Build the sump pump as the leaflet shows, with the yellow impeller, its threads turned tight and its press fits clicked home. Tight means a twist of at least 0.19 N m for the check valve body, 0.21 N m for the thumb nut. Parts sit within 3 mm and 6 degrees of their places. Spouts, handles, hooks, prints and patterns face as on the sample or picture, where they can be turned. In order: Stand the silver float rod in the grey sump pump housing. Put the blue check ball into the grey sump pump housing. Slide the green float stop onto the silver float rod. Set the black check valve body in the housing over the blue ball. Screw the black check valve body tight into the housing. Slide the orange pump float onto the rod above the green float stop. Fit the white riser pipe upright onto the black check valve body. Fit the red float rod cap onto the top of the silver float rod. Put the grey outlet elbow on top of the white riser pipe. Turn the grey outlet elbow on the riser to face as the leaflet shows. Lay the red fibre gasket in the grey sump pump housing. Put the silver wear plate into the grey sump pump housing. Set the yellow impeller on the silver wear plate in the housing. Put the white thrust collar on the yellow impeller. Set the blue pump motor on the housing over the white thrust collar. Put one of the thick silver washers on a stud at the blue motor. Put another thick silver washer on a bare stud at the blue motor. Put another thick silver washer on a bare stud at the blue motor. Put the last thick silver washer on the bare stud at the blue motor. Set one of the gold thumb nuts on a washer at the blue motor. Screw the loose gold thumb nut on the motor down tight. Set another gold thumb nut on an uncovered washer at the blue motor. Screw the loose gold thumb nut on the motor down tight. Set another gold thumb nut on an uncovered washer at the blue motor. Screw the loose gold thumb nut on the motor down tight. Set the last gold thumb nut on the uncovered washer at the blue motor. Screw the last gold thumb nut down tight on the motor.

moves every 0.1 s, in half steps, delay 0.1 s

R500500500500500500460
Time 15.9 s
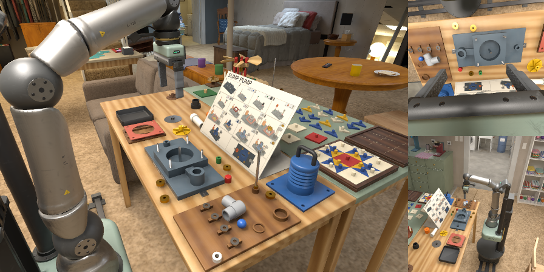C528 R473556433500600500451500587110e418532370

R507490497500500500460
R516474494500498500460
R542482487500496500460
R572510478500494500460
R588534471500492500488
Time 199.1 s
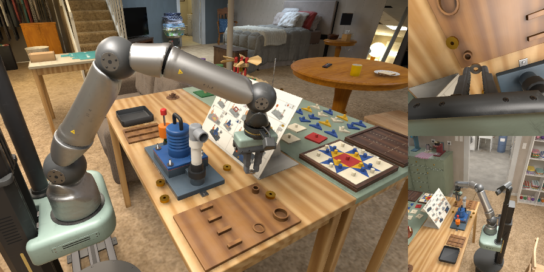C528 R531610414498600507405500468020e445528413

R448488582502438504500
R438490578502440504500
R428492574504442504500
R420494568504444504500
R410500555504448504500
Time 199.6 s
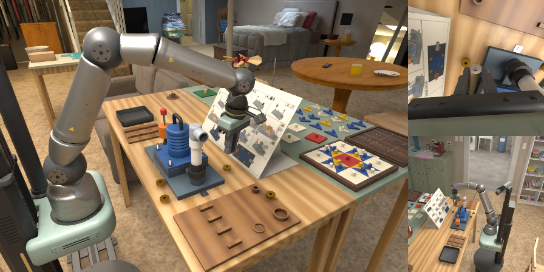C528 R515607436490599505439498421020e436522417

R409504543504454504500
R423510524504468504500
R448514508504480502500
R474512503502490502500
hold
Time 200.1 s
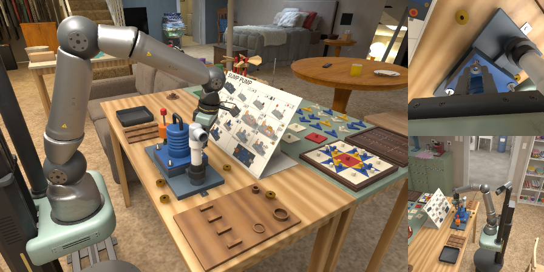C528 R494609446486599504472500404020e422517418

hold
hold
R500508498
R500520500
R500526500
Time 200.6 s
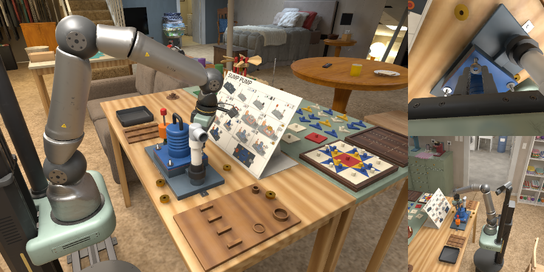C528 R493610446485599504473500404020e422517418

R500528500
R500526500
R500522500
R500512500
hold
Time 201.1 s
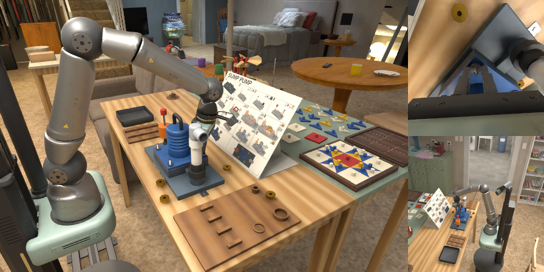C528 R493617446485599504473500404020e425518418

hold
R500500500500500500511
hold
hold
hold
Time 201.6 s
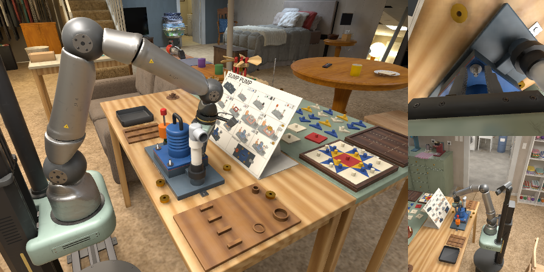C528 R493617446485599504473500404031e425518418

R502474500500500500510
R512454498
R544470497
R578502496
R590534497
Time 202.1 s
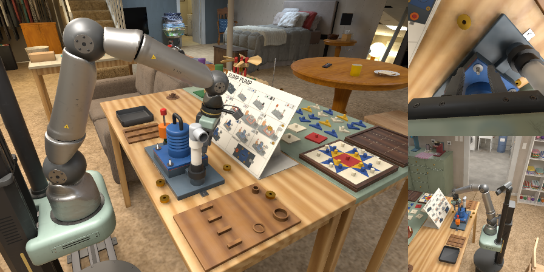C528 R500611446485599504473500404041e427518418

R582554496
R560558498e564540512
R538546497
R518524501
R506508500
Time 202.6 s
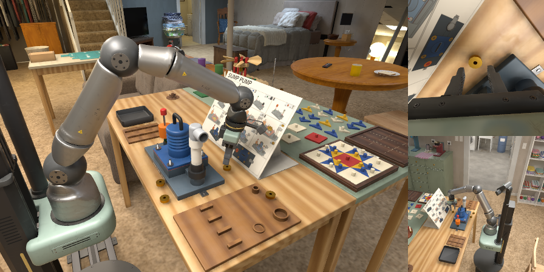C528 R517624445485599504473500404041e445529420

R500500500
hold
R500502500
R498516502
R496532502
R498538502
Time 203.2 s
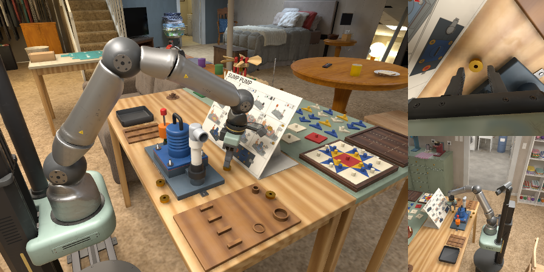C528 R517626445485599504473500404041e446529420

R498532500
R498518500
hold
hold
hold
R500500500500500500460
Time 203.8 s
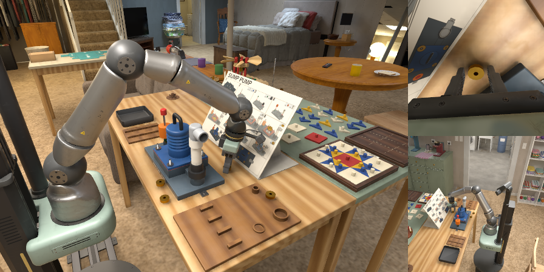C528 R516632445485599504473500404041e448531421

hold
hold
hold
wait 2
R500480500500496500500
R498454500500492500500
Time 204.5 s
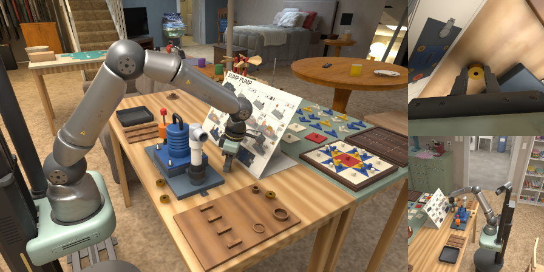C528 R516632445485599504474500404028e448531421

R490430500500484500500
R482418499500476500500
R464418499500472500500
R446426500500470500500
R428448504500470500500
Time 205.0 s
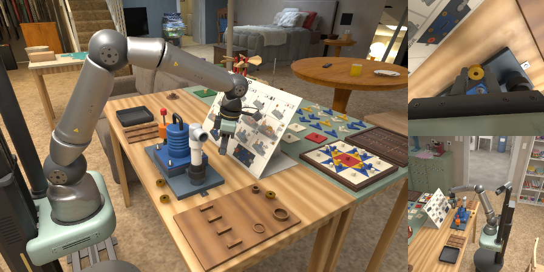C528 R510612445485599501493500400028e439525419

R422472504500472502500
R436496502500480502500
R460512501500490502500
R482512501500496500500
R496504500500498500500
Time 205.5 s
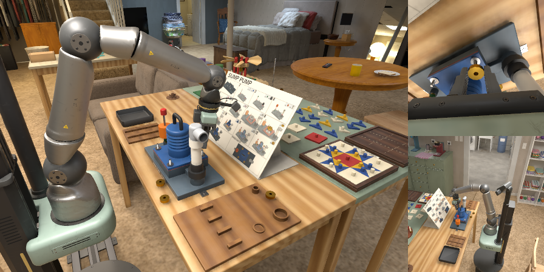C528 R495608445485599498512500401028e424518418

R500500500
hold
R500502500
R500512500
R500522502
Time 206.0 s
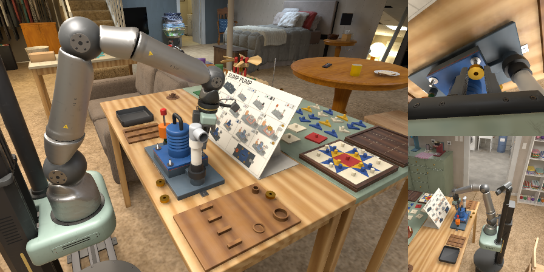C528 R494609445485599498513500401028e424518418

R502528502
R500526500
R500516500
hold
hold
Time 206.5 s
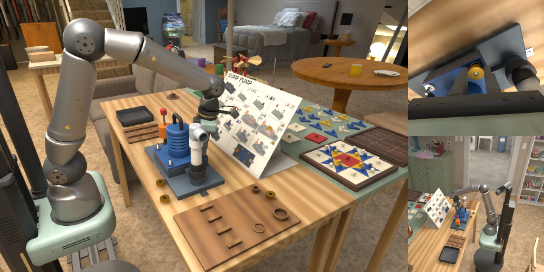C528 R494614446485599498513500401028e426518418

R500502500500516498500
R500502500500536498500
R500502500500548500500
R500502500500554500500
R500502500500550500500
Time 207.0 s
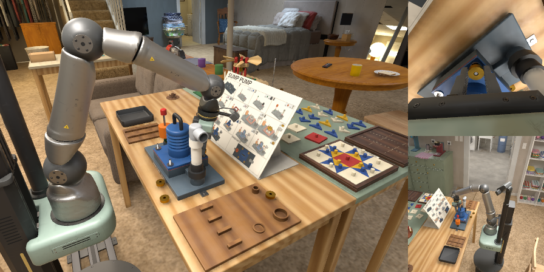C528 R494615446486599502485500401028e425518418

R500502500500540500500
R500502500500522500500
hold
hold
R500502500500500500540
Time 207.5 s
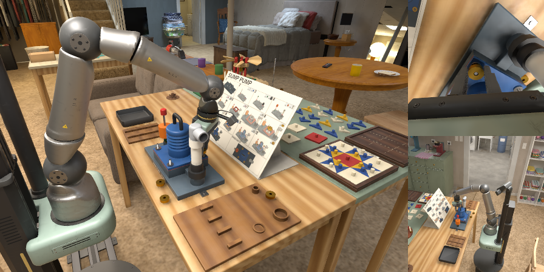C528 R494615446486599506461500408028e424518418

R500502500500500500540
R500502500500500500540
hold
hold
hold
R509504520
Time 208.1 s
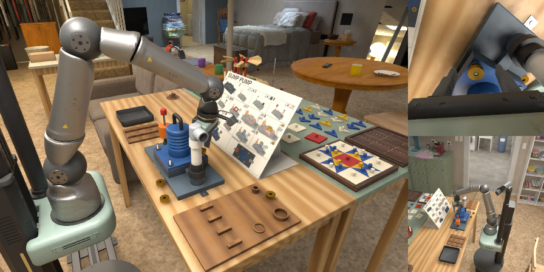C528 R494615446486599506461500408070e424518418

R515508538
R499508538
R479500525
R481498531
R495500544
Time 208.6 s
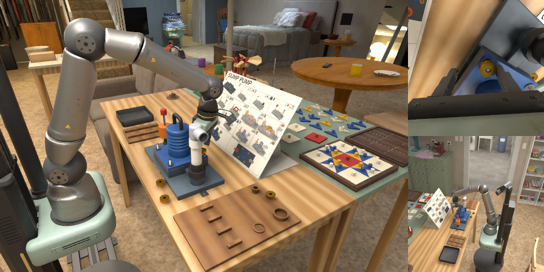C528 R493616452486599505461499408072e426518420

R515500546
R535500537
R540500509
R540500493
R539500481
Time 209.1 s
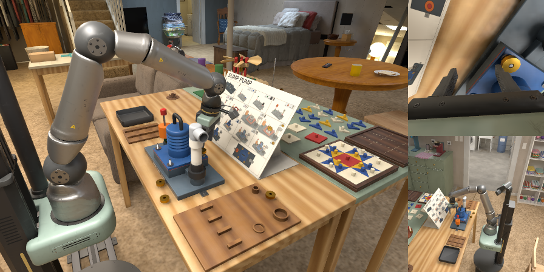C528 R498616460486599506460500408070e430520423

R533500477
R521500467
R505500462
R487500462
R473500469
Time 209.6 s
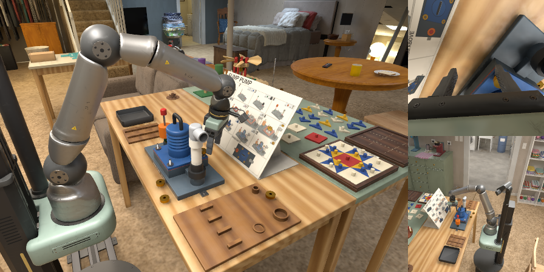C528 R504616453487599506461501408070e434522421

R462500487
R458498505
R459498519
R465498525
R479500535
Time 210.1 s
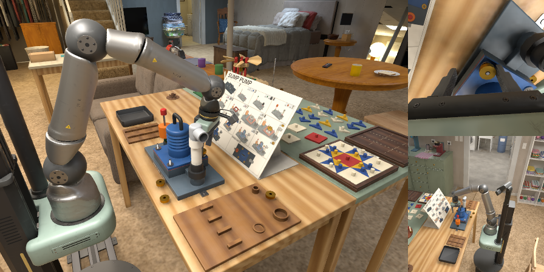C528 R495616451487599505461500408071e427519420

R495498542
R515498546
R533500537
R540500511
R542500493
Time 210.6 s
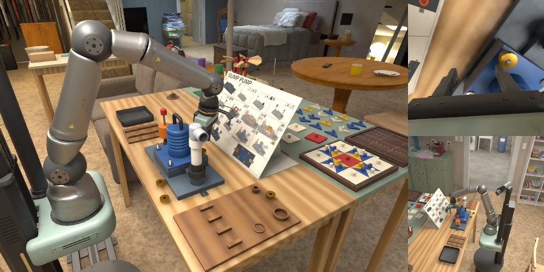C528 R496616460486599506460499408070e429520422

R539500481
R531500477
R519500469
R505500462
R487500460
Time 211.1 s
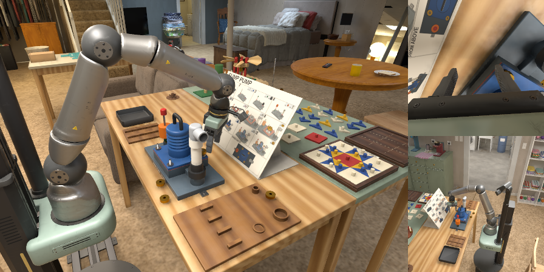C528 R504616455487599506461501408069e434522422

R473500469
R462500487
R460500503
R472498511
hold
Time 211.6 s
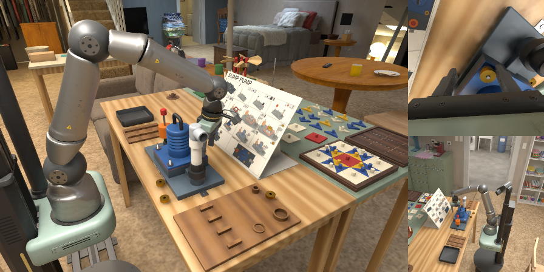C528 R497616450487599505461500408071e428519419

hold
hold
R486500514
R473500523
R479500533
R495500540
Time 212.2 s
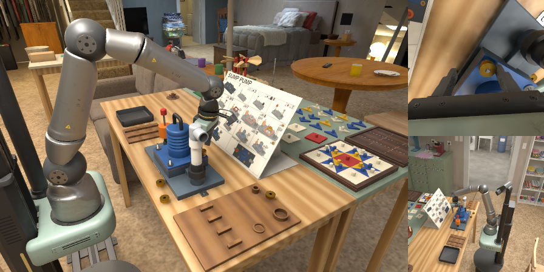C528 R494616452486599505461499408071e426518420

R513498546
R531498541
R538500513
R536500499
R516500502
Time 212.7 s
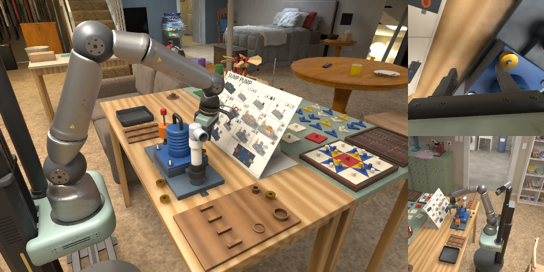C528 R496616460486599506460500408070e430520422

R490500514
R468500507
R458500485
R467500463
R483500451
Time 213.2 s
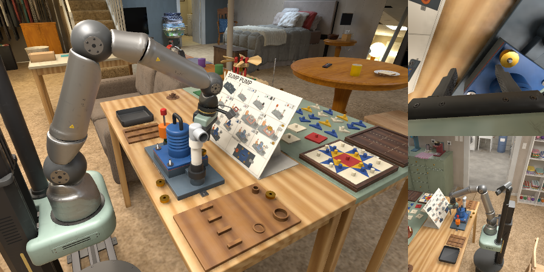C528 R493616460487599506461500408070e427519422

R509500450
R527500459500494500500
R523500471500472500500
R509498478500446500500
R498500484500434500500
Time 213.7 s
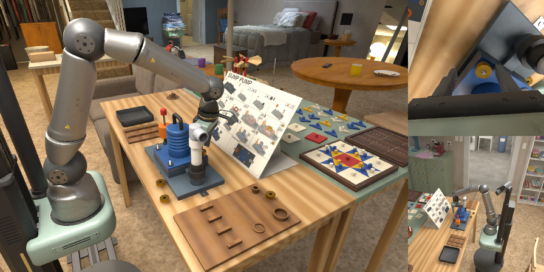C528 R495616449486599505470500405070e426518419

R496500486500436500500
R496500492500460500500
R498500498500486500500
hold
hold
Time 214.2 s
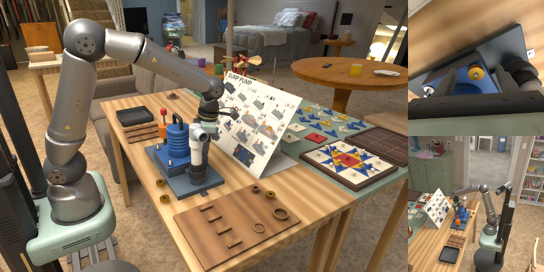C528 R494616446485599499513500401070e427519418

R500500500500500500460
R500500500500500500460
R500500500500500500460
R500500500500500500470
hold
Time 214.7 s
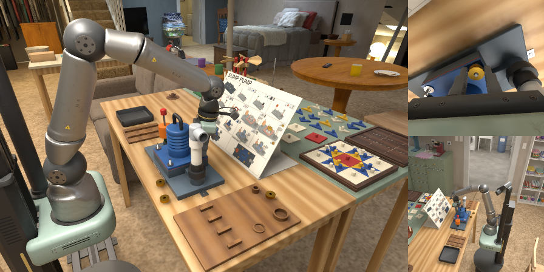C528 R494616446485599498513500401030e427519418

hold
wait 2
R500500500500522500500
R500500500500544500500
R500500500500558500500
R500500500500566500500
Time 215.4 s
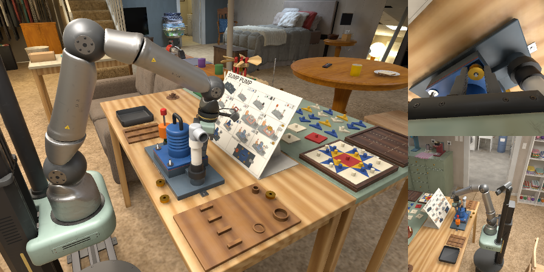C528 R494616446485599501496500400029e426518418

R500500500500570500500
R500500500500570500500
R500500500500570500500
R500500500500568500500
R500500500500560500500
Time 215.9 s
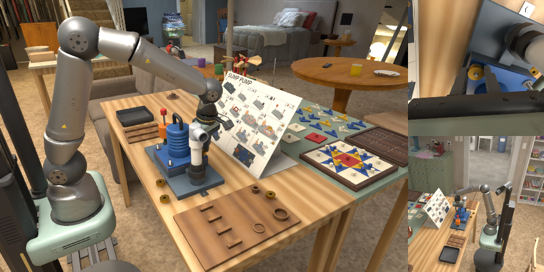C528 R494616446489599510436500423029e423517418

R500500500500548500500
R500500500500528500500
hold
hold
R500500500500500500510
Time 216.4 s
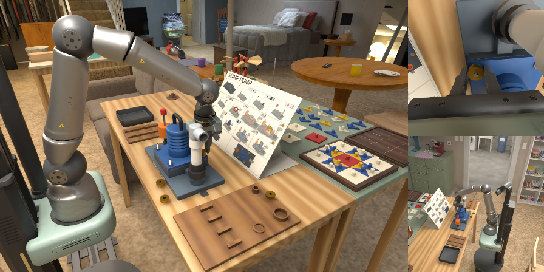C528 R494616446493599513413500450029e420516418

R500500500500500500509
hold
hold
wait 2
R500500500500478500500
R500500500500456500500
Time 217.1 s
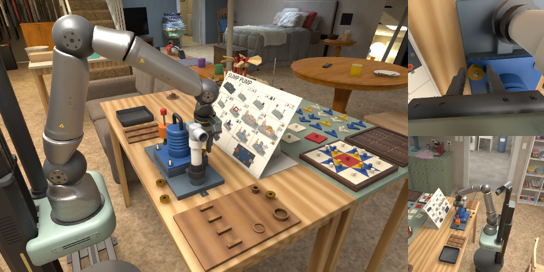C528 R494616446493599513413500450038e421516418

R500500502500442500500
R500500500500434500500
R500500500500432500500
R500500500500430500500
R500500500500430500500
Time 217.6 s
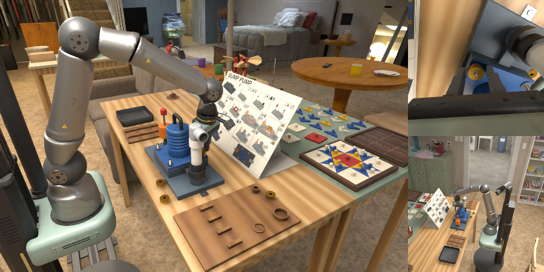C528 R494616446487599507452500412038e424518418

R500500500500432500500
R500500500500440500500
R500500500500452500500
R500500500500472500500
hold
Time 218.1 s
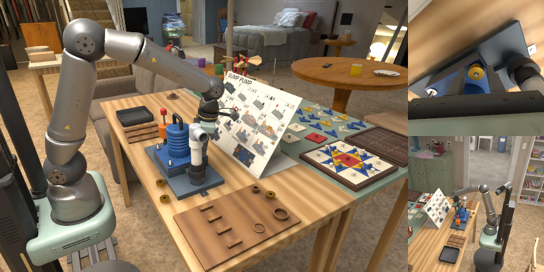C528 R494616446485599499509500400038e426519418

hold
R500500500500500500462
hold
hold
hold
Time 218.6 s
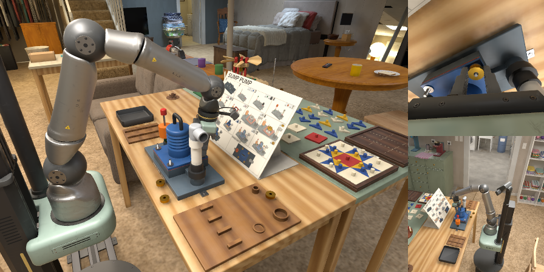C528 R494616446485599498513500401028e427519418

R500500500
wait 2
R500500500500518500500
R500500500500538500500
R500500500500550500500
R500500500500556500500
